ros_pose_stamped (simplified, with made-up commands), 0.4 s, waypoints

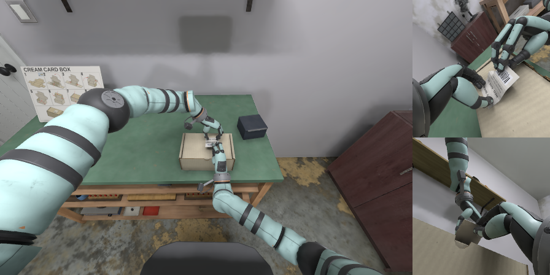R 498 -26 949, 96 22 -17, 22 -20 96, 0, tips 13 35 104, 18 43 105, 3 42 104. L 559 -21 931, -7 0 -100, -8 100 0, 30, tips 13 -18 104, 18 -61 105, 4 -61 106. Base. Head 1 44. Camera 112 1 1428, 67 1 -74, 1 -100 0
right_pose: {position: {x: 0.4979, y: -0.0256, z: 0.9494}, orientation: {x: 0.547, y: 0.537, z: 0.547, w: 0.337}}
right_gripper: {position: 0.0000}
right_thumb: {thumb_x: 0.0129, thumb_y: 0.0347, thumb_z: 0.1038}
right_index: {index_x: 0.0179, index_y: 0.0426, index_z: 0.1053}
right_middle: {middle_x: 0.0029, middle_y: 0.0424, middle_z: 0.1044}
left_pose: {position: {x: 0.5585, y: -0.0210, z: 0.9311}, orientation: {x: 0.042, y: -0.998, z: -0.001, w: 0.037}}
left_gripper: {position: 0.0302}
left_thumb: {thumb_x: 0.0126, thumb_y: -0.0179, thumb_z: 0.1043}
left_index: {index_x: 0.0178, index_y: -0.0607, index_z: 0.1049}
left_middle: {middle_x: 0.0038, middle_y: -0.0608, middle_z: 0.1057}
base: {forward: 0.0000, left: 0.0000, turn_left: 0.000}
head: {pan: 0.012, tilt: 0.765}

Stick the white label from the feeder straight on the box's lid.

right_pose: {position: {x: 0.4976, y: -0.0257, z: 0.9496}, orientation: {x: 0.547, y: 0.537, z: 0.547, w: 0.337}}
right_gripper: {position: 0.0005}
right_thumb: {thumb_x: 0.0137, thumb_y: 0.0408, thumb_z: 0.1018}
right_index: {index_x: 0.0174, index_y: 0.0372, index_z: 0.1032}
right_middle: {middle_x: 0.0033, middle_y: 0.0398, middle_z: 0.1031}
left_pose: {position: {x: 0.5583, y: -0.0213, z: 0.9214}, orientation: {x: 0.043, y: -0.998, z: 0.000, w: 0.036}}
left_gripper: {position: 0.0308}
left_thumb: {thumb_x: 0.0127, thumb_y: -0.0176, thumb_z: 0.1043}
left_index: {index_x: 0.0178, index_y: -0.0609, index_z: 0.1050}
left_middle: {middle_x: 0.0038, middle_y: -0.0607, middle_z: 0.1058}
base: {forward: -0.0001, left: 0.0000, turn_left: 0.000}
